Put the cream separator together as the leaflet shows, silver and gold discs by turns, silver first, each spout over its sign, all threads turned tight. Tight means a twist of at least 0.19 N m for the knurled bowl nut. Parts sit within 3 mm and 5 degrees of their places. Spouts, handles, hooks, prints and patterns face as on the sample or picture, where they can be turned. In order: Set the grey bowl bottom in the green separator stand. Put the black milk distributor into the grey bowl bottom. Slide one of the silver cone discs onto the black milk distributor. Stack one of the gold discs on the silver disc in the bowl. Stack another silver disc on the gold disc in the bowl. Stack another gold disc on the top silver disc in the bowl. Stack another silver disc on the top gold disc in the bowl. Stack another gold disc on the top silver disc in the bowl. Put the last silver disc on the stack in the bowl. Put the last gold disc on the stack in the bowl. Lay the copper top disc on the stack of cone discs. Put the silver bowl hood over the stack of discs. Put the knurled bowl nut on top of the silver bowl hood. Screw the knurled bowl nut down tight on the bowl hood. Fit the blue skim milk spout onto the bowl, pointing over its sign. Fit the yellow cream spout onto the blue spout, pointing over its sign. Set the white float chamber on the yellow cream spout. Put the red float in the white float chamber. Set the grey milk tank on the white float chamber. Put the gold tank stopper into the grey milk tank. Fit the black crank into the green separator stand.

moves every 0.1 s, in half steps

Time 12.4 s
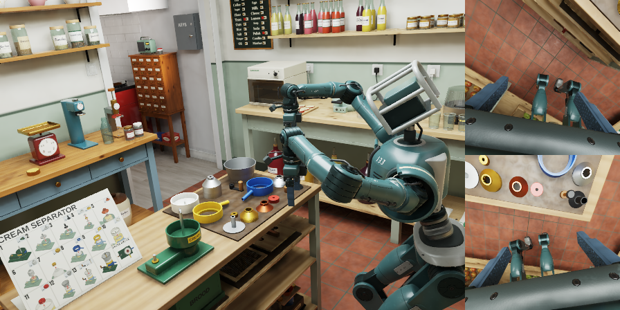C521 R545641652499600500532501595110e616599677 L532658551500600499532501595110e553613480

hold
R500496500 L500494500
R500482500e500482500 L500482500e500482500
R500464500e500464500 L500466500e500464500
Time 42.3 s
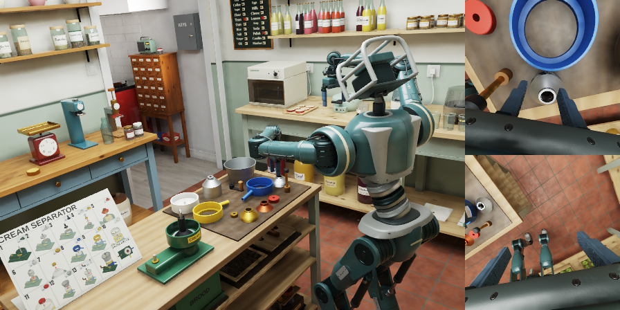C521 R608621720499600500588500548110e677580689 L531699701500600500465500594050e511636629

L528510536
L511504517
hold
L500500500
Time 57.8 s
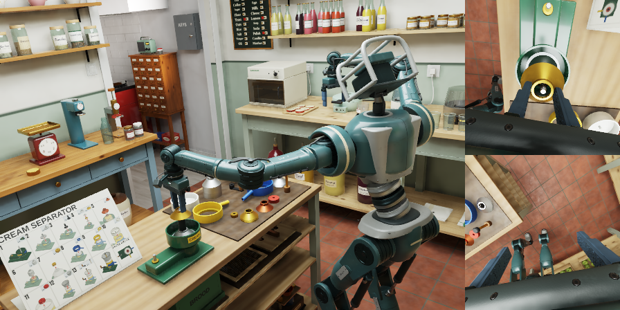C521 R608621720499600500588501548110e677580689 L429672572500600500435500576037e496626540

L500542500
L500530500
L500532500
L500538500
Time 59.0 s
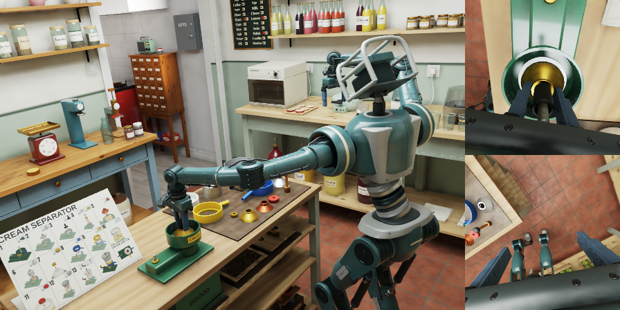C521 R608621720499600500588501548110e677580689 L429690572500600500435500576037e496627539

L500500500500500500513
hold
hold
hold
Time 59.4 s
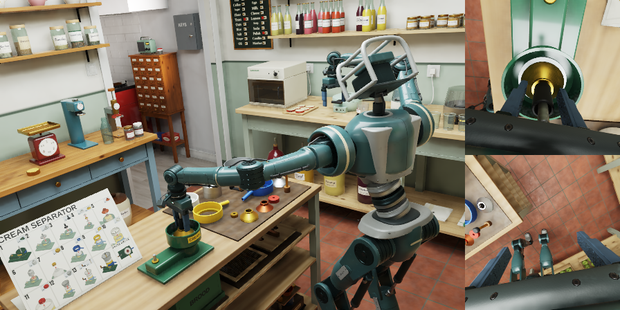C521 R608621720499600500588501548110e677580689 L429690572500600500435500576050e496627539

L500496500
L500480500
L502462502
L511438515
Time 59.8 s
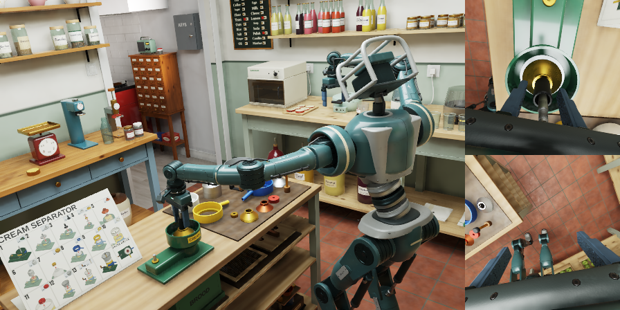C521 R608621720499600500588501548110e677580689 L429684572500600500435500576050e496627539

L524424529500498498500
L543438553500496498500
L558464571500494500500
L565490582500494500500
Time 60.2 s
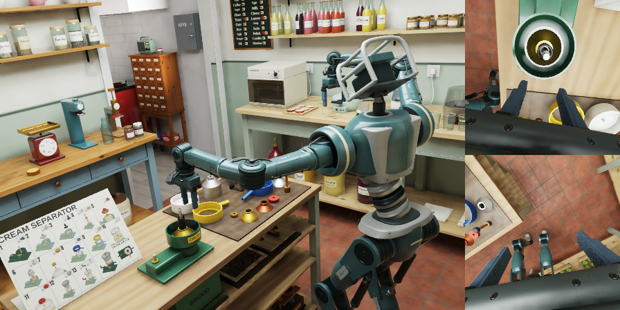C521 R608621720499600500588501548110e677580689 L438673583500600500433500574050e497626538

L567510586500494500500
L567520586500494498500
L567520584500494498500
L567520586502494498500
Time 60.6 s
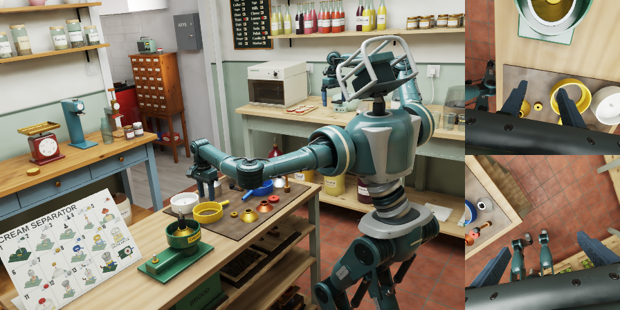C521 R608621720499600500588500548110e677580689 L454676603500600500429500571050e496627540

L567520586502494498500
L567520586500492498500e482506539
Re502496500 L567520584500492500500e481502547
L567520584500494500500e481506553
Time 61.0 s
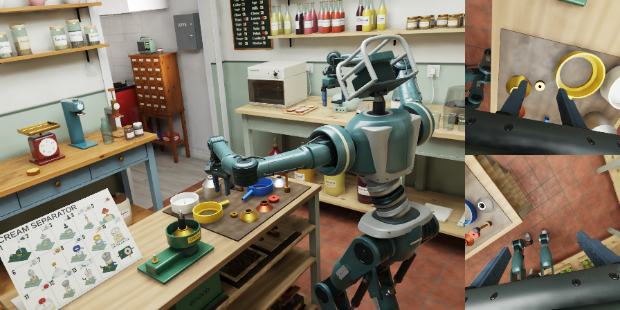C521 R608621720499600500588501548110e677579690 L469681622500600500425500567050e492628549

L567520586502494500500e480508561
L567522586500494498500
L565520584500494500500
L567520584500494500500
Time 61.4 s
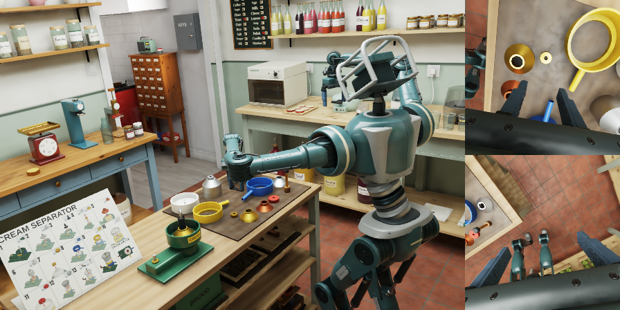C521 R608621720499600500588501548110e677579689 L483685640500600500423500563050e489630564

L567520584502492498500
L567520584502492498500
L567520584500494500500
L567520584500494500500e509506589
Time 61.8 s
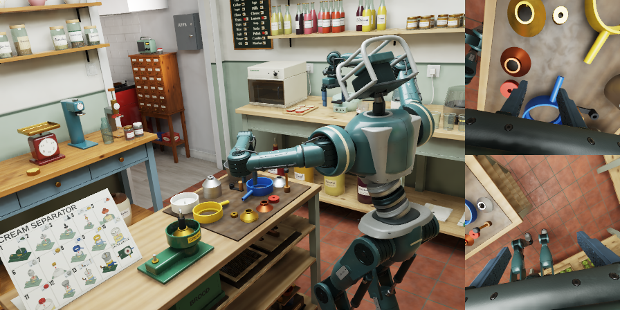C521 R608621720499600500588500548110e677579689 L498690659500600500419500559050e488633582

L565520584500494500500e515506589
L565518586502494500500
L567520586502494500500
L567520584500494500500
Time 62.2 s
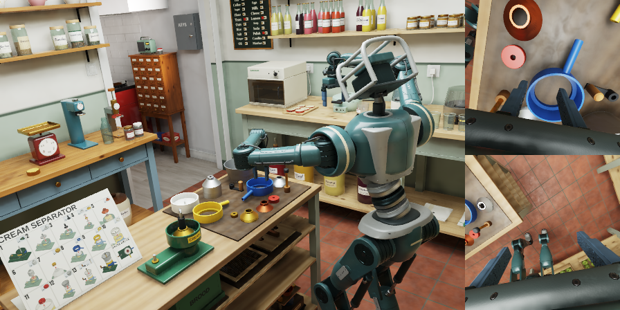C521 R608621720499600500588500548110e677580689 L511693675500600500417500556050e493636602

L567520584500494500500
L567520584500492500500
L567520584502492500500
L564518580502494500500
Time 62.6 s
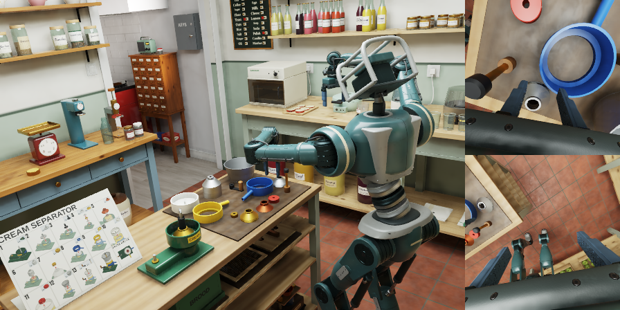C521 R608621720499600500588500548110e677580689 L527698696500600500414500550050e504639621

L556516571502496500500
L541512552
L526508534500498500500
L511504515
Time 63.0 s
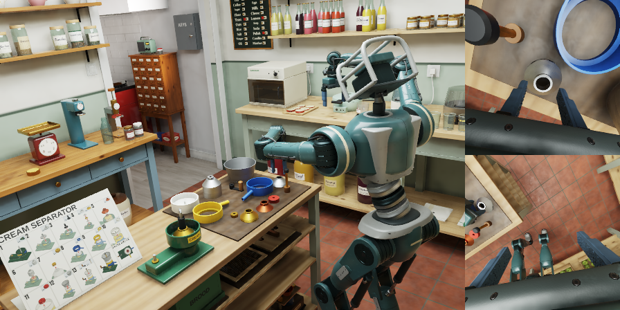C521 R608621720499600500588500548110e677580689 L536701706500600500413500549050e516640633

L504502504
hold
hold
L498510500
L496520500
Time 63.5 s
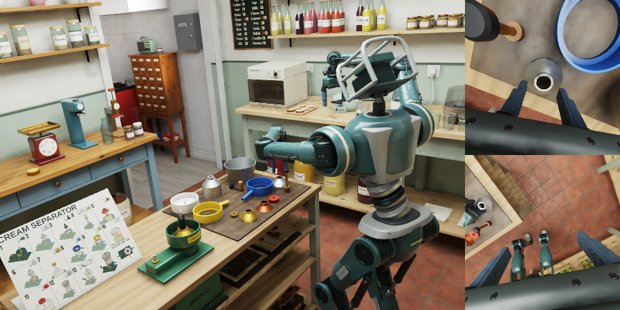C521 R608621720499600500588501548110e677580689 L535702706500600500413500549050e516640633

L496526500
L498526500500502500500
L500522500
L500512500
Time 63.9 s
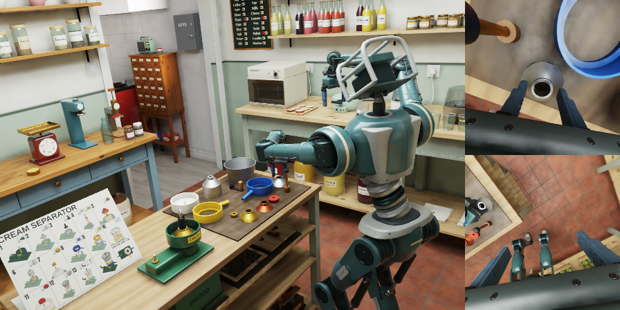C521 R608621720499600500588501548110e677580689 L535707706500600500413500549050e517643633

L500504500
L500502500
L500500500500500500478
L500500500
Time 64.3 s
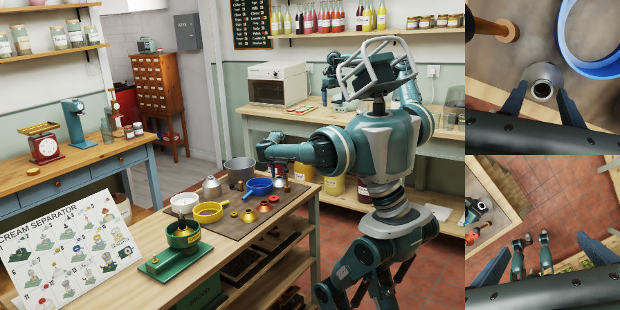C521 R608621720499600500588501548110e677580689 L535708706500600500413500549047e517643633

hold
hold
L500498500
L500484500
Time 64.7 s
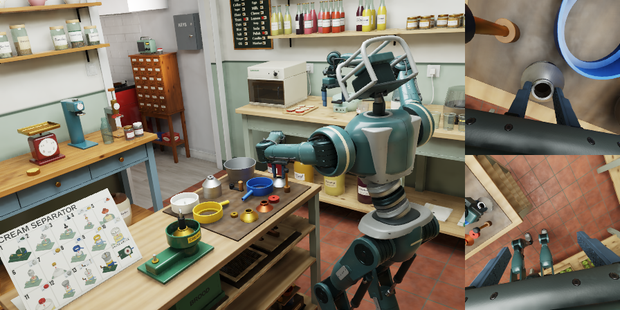C521 R608621720499600500588501548110e677580689 L535708706500600500413500549037e517643633

L500466500
L496450496
L491440487
L474436466
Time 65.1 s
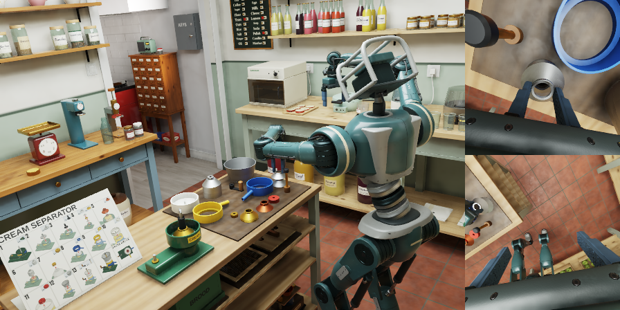C521 R608621720499600500588501548110e677580689 L534698705500600500413500549037e514638632

L455438443
L444446429
L440456424
L438466420
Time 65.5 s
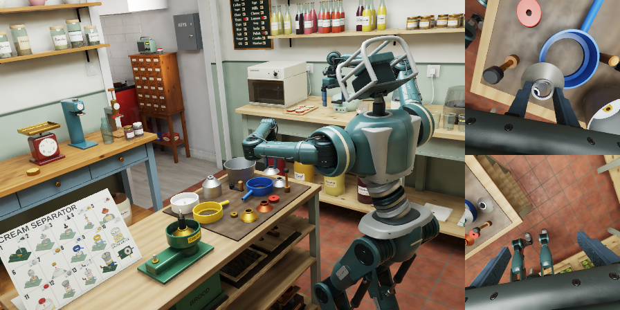C521 R608621720499600500588501548110e677580689 L523686691500600501413500549037e502633618

L437472418
L435476418
L435478418
L435478418
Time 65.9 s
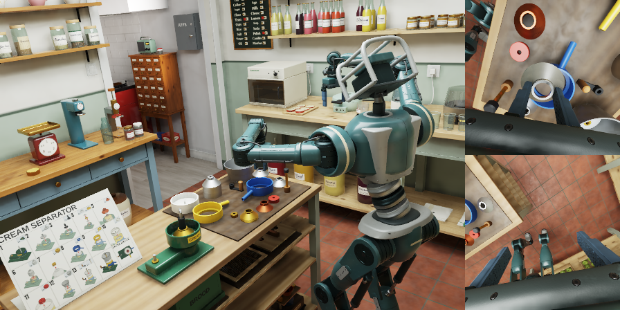C521 R608621720499600500588501548110e677580689 L511681675500600501413500549037e492631600

L435478418
L435480418
L435480418
L435478418
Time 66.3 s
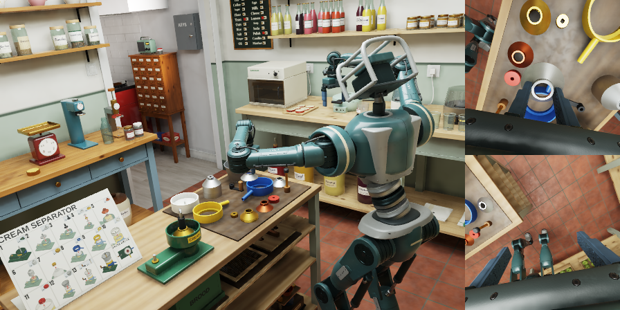C521 R608621720499600500588501548110e677580689 L495676655501600500413500549037e488630581

L435478418500500502500
L435480418e503488420
L437480418e508488426
L437480418e512492431
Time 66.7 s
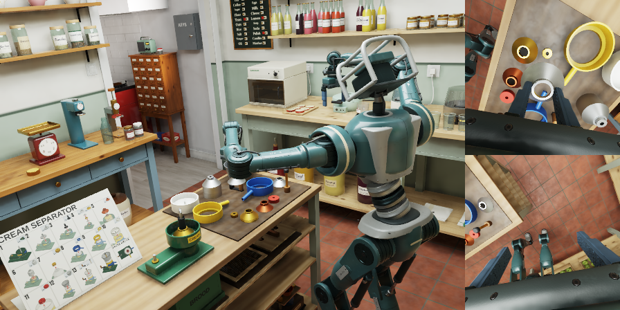C521 R608621720499600500588501548110e677579689 L480671637500600500413500549037e489627563

L435480418e514494437
L435478418
L435478418
L435480418
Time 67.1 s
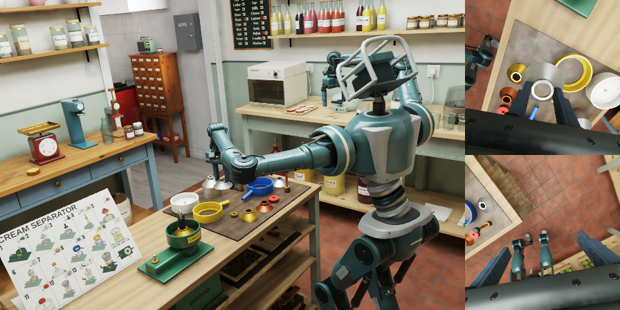C521 R608621720499600500588501548110e677579689 L468667621500600501413500549037e492626550

L435480418
L435480418
L435480418
L435480418
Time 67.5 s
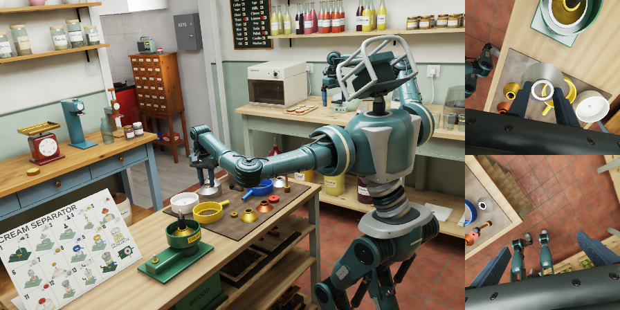C521 R608621720499600500588501548110e677579689 L452662601501600500413500549037e495626543

L435482418
L435484418
L435488418
L438494422
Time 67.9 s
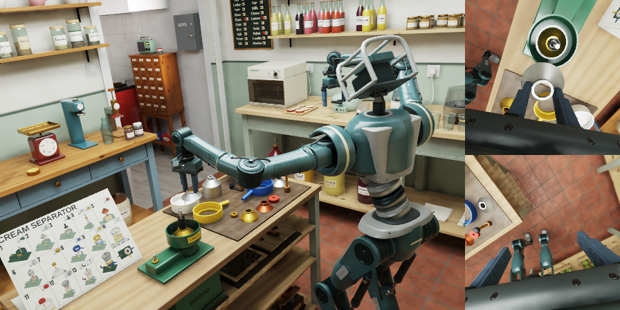C521 R608621720499600500588501548110e677579689 L438659583501600501413500549037e495626541

L446502433
L463510454
L477516475
L491512489
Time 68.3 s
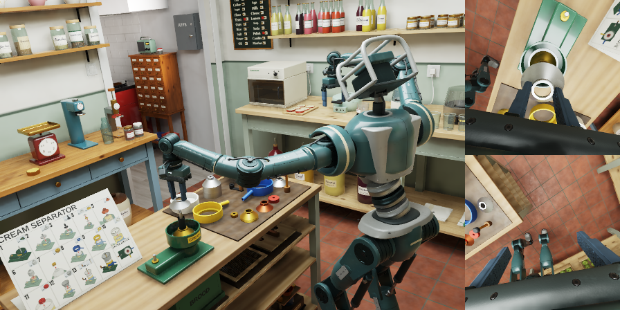C521 R608621720499600500588501548110e677579689 L430660573501600501413500549037e495626543

hold
L500500500
hold
hold
L500508500
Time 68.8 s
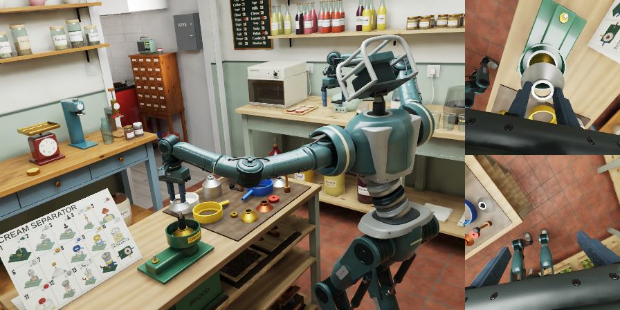C521 R608621720499600500588501548110e677579689 L429661572500600500413500549037e495626542

L500520500
L500536498
L502548500
L500554500
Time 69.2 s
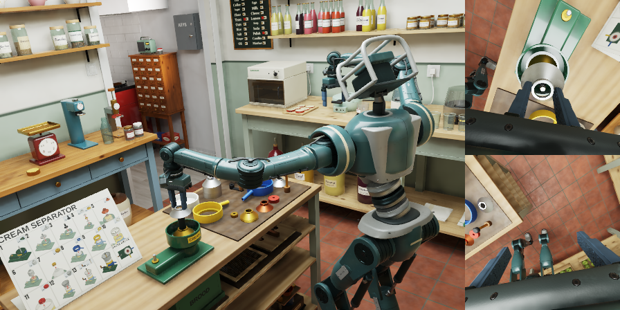C521 R608621720499600500588501548110e677579689 L429670572500600500413500549037e496626540

L500552500
L500542500
L500532500
L500530500
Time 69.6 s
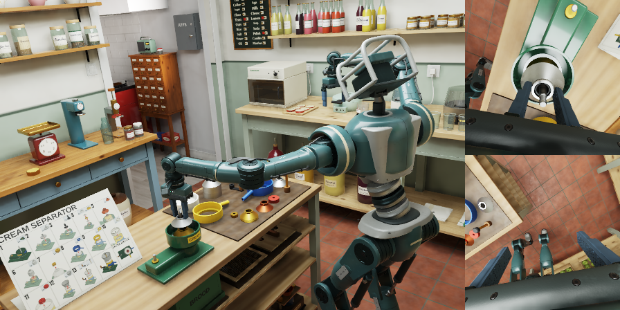C521 R608621720499600500588501548110e677579689 L429678572501600500413500549037e496626539

L500534502
L500540500
L500542500
L500532500
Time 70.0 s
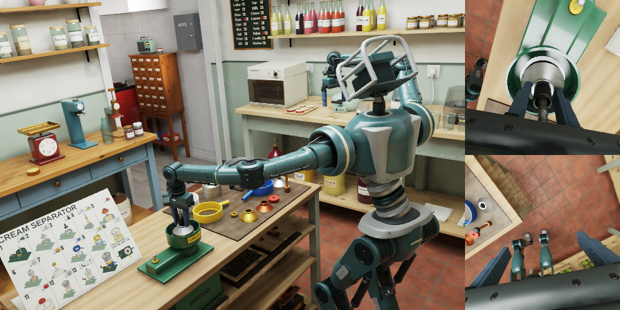C521 R608621720499600500588501548110e677579689 L429686572501600500413500549037e496627539

L500518502
L500508500
L500502500
hold
hold
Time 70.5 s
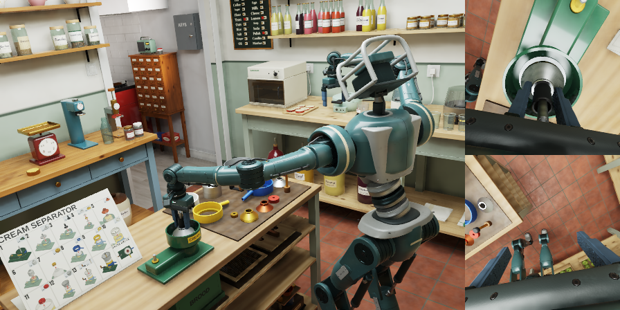C521 R608621720499600500588501548110e677579689 L429689572500600500413500549037e496627540

L500502500500500500513
hold
hold
hold
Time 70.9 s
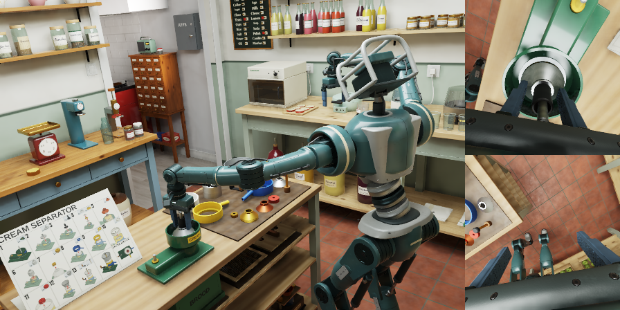C521 R608621720499600500588501548110e677579689 L429689572501600500413500549050e496627540

L500490500
L500472500
L508450506
L521430517
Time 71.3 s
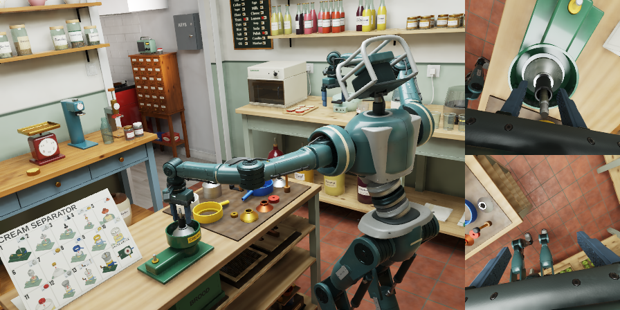C521 R608621720499600500588501548110e677579689 L430681573500600500413500549050e496627539

L540438534
L561466554
L574496564
L578520567
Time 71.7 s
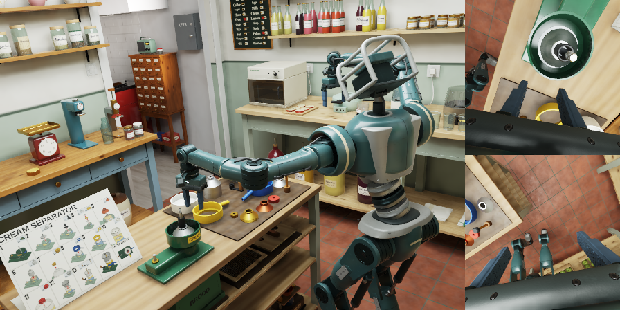C521 R608621720499600500588501548110e677579689 L441675583500600500413500549050e499625535

L578534567
L578538567
L578538567
L576538568
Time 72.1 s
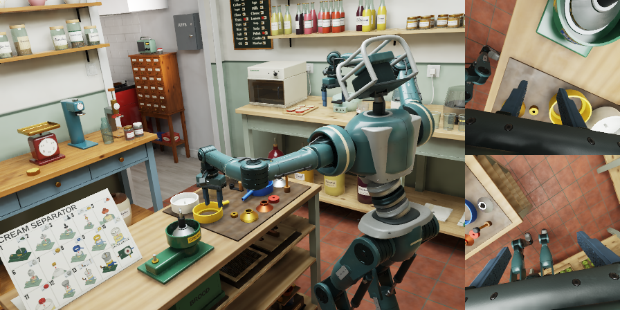C521 R608621720499600500588501548110e677579689 L461683599500600500413500549050e499625534

L576540566
L576538566
L576538566500498500500
L576538566
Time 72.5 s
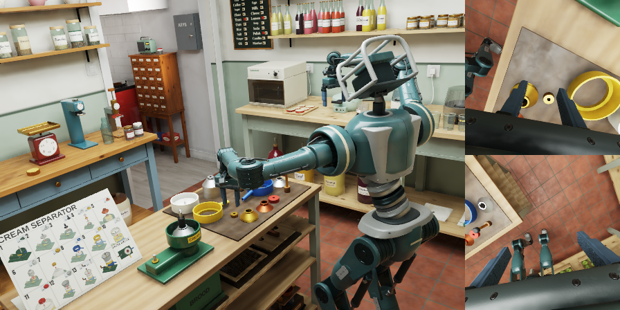C521 R608621720499600500588501548110e677579689 L475691612499600500413500549050e496627540

L573540562
L567540558
L551536545
L532530530e488506529
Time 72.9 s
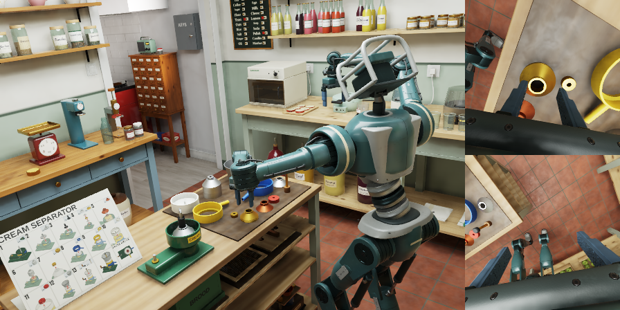C521 R608621720499600500588501548110e677579689 L490700625499600500413500549050e492632550

L517520513
L506506506
L502502500
hold
hold
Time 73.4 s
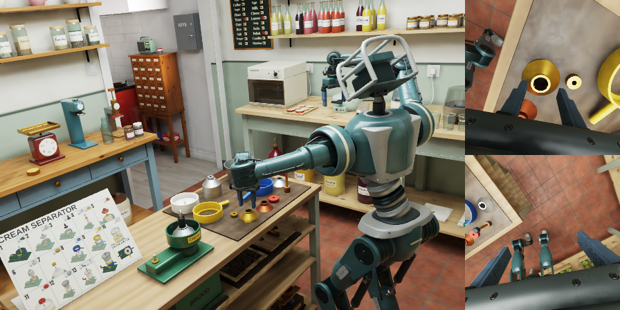C521 R608621720499600500588501548110e677579689 L491702626499600500413500549050e491632552

L502514498500500498500
L504530498
L504530500
L502520500
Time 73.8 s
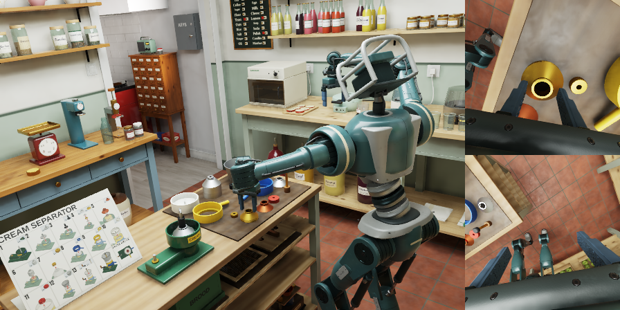C521 R608621720499600500588501548110e677579689 L492707626500600500413500549050e491633553

L500510500
hold
hold
L500500498500502500478
hold
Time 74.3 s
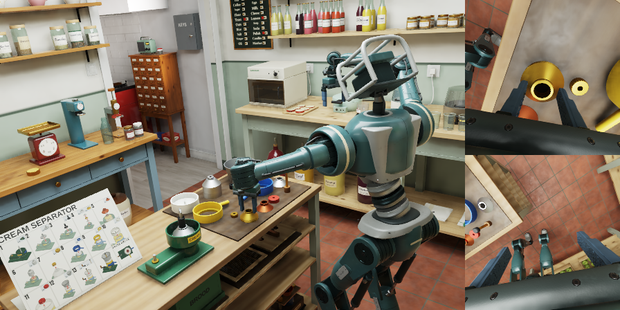C521 R608621720499600500588501548110e677579689 L492708625500600500413500549046e491633553

L500500500500500500500
hold
L500498500
L500484500
